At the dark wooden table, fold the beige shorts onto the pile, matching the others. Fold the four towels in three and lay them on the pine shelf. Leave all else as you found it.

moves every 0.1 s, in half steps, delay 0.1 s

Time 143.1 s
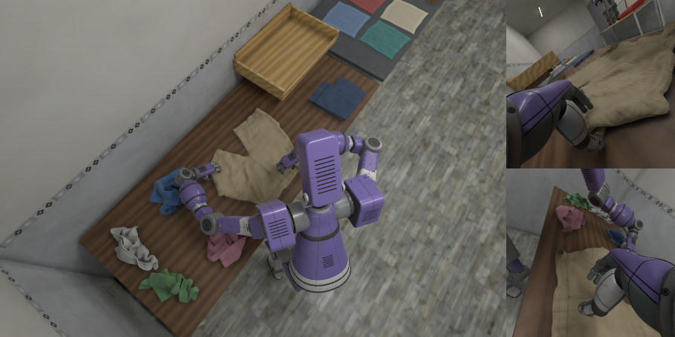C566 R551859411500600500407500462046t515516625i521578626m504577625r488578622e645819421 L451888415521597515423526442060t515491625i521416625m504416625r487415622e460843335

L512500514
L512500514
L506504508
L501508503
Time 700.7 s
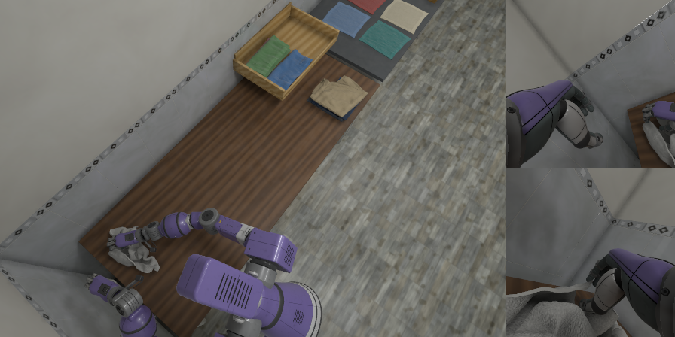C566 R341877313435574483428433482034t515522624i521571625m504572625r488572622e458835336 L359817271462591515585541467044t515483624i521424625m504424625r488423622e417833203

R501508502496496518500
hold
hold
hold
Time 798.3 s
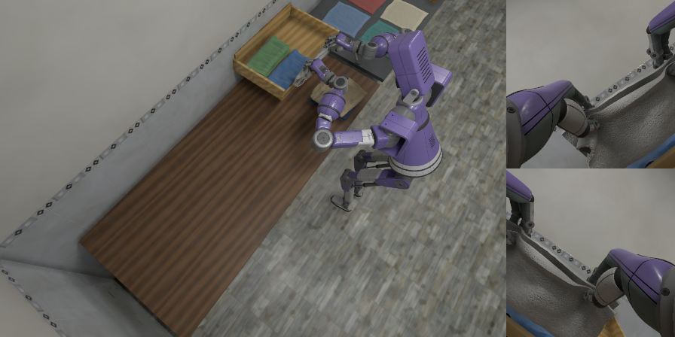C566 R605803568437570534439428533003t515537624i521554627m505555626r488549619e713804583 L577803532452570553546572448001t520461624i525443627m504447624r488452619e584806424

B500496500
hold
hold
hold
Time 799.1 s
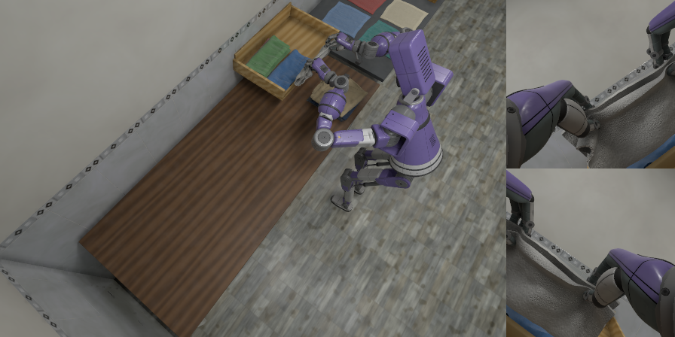C566 R606803569437570534439428533003t515537624i521554627m505555626r488549619e714804584 L578803533452570553546572448001t520461624i525443627m504447624r488452619e585806425

R496500501 L496500501
R479502512 L479502512501498502500
R460504521501498502500 L460502521501494502500
R451504526502498503500 L451504526501494502500
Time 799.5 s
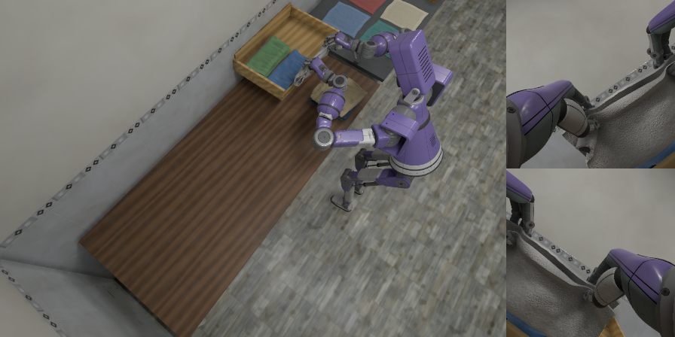C566 R602803570437569534439428532003t515537624i521554627m505555626r488550619e713804584 L575803534451569553547572449001t520461624i525443627m504447624r488452619e585806426

R449504525501498504500 L449504525502494503500
R449504525e471502495 L449504525504494502500e500502520
R449504525501498502500 L449502525504494502500
R451502526502498503500 L450502527502494503500
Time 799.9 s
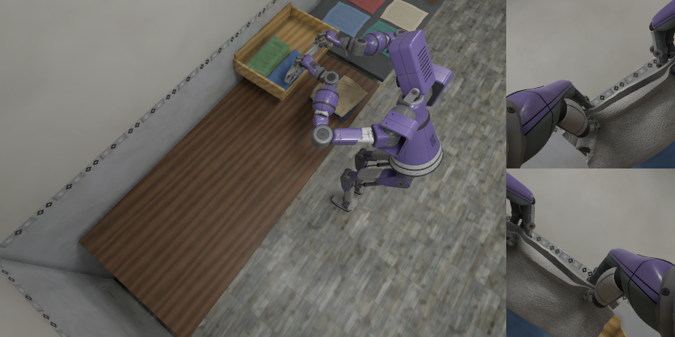C566 R591804576435568533440427531003t515537624i521554627m505555626r488550619e706805583 L563804540447568552548574453001t520461624i525443627m504447624r488452619e585808430

R451504526501498504500 L451504526501492502500
R451504526501498504500 L451502526502492503500
R451504526502498503500 L451502526502494503500
R459508522502498503500e474502490 L462508522502498503500e502500522
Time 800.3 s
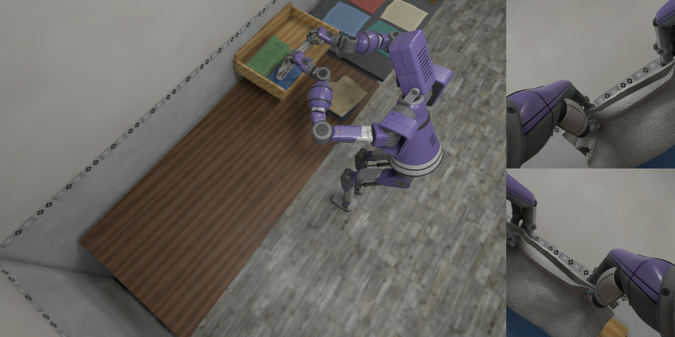C566 R579805582432566533441425529003t515537624i521554627m505555626r488550619e697807580 L551805546443566549549575456001t520461624i525443627m504447624r488452619e586809438

R468514520e481504492 L469514522
R475516523501500504500e484510492 L473516521504500502500
R475518523 L473518521504500502500
R472516522502500503500 L473516521502500503500
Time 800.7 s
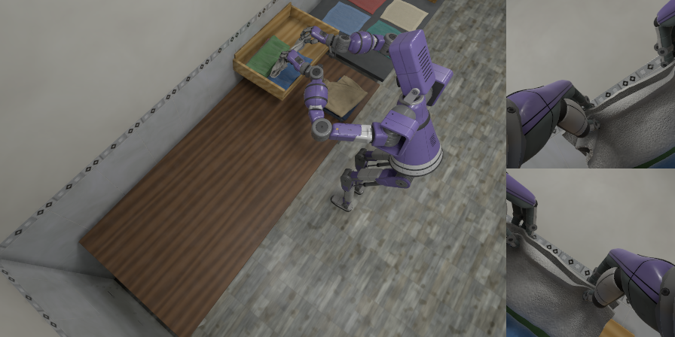C566 R573808587431564533442423528003t515537624i521554627m505555626r488550619e694808579 L545808551442564550549577458001t520461624i525443627m504447625r488452619e586810441

R470516521504500505500 L472518519502500503500
R473516521 L473516521504500505500
R473516521501500504500 L473516521
R472516522501500504500 L473516521502500503500
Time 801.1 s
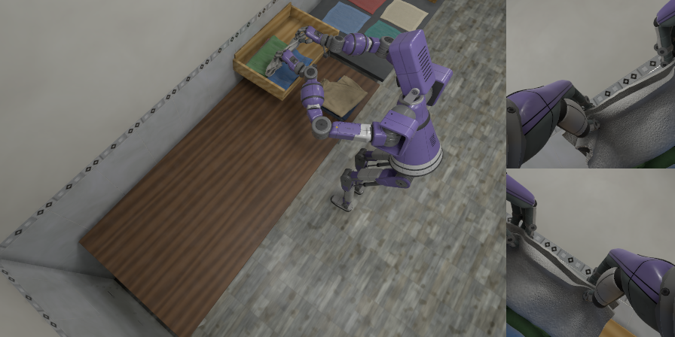C566 R566812592429562534444421527003t515537624i521554627m505555626r488550619e688812576 L538812556441562552546579459001t520461624i525443627m504447625r488452619e588813447

R473516521 L475516520502500503500
R486508511501500502500 L486510511
R497502502 L495502504
hold
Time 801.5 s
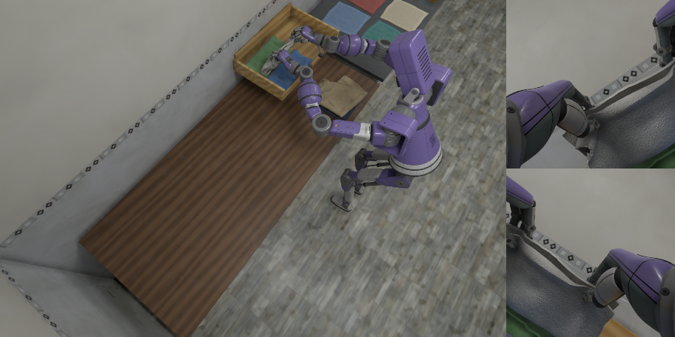C566 R562814595428561535445420526003t515537624i521554627m505555626r488550619e684813574 L534814559440560552546580460001t520461624i525443627m504447625r488452619e589815450

hold
hold
hold
hold
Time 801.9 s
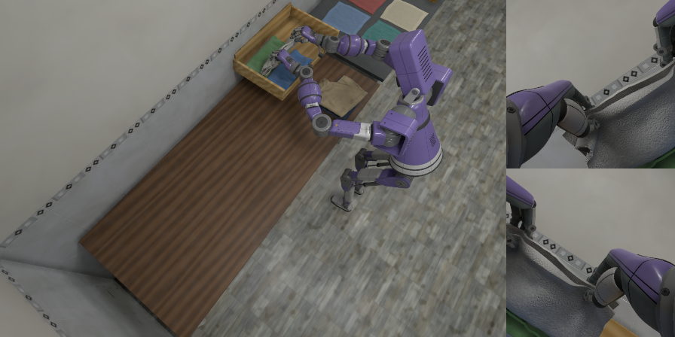C566 R562814595428561535445420526003t515537624i521554627m505555626r488550619e684813574 L534814559440560552545580460001t520461624i525443627m504447625r488452619e589815450

hold
hold
hold
hold
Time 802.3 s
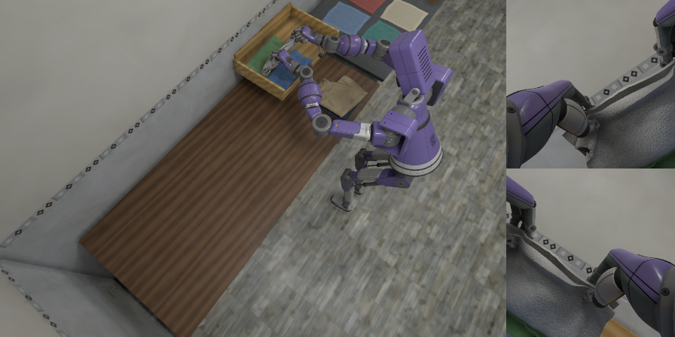C566 R562814595428561535445420526003t515537624i521554627m505555626r488550619e684813574 L534814559440560552545580460001t520461624i525443627m504447625r488452619e589815450

hold
hold
hold
hold
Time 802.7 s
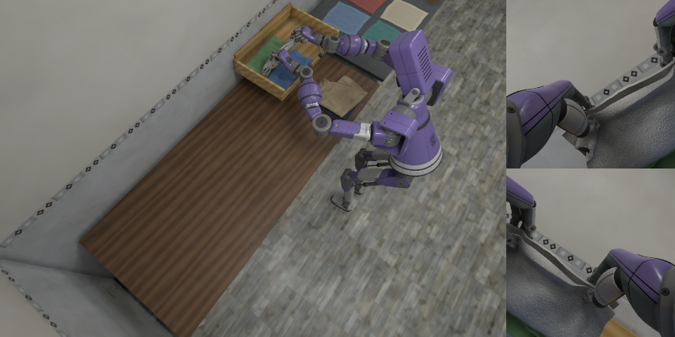C566 R562814595428561535445420526003t515537624i521554627m505555626r488550619e685813574 L534814559440560552545580460001t520461624i525443627m504447625r488452619e589815450

hold
R502506499 L500506500
R505512496 L497512500
R505514496 L497516500e500504500
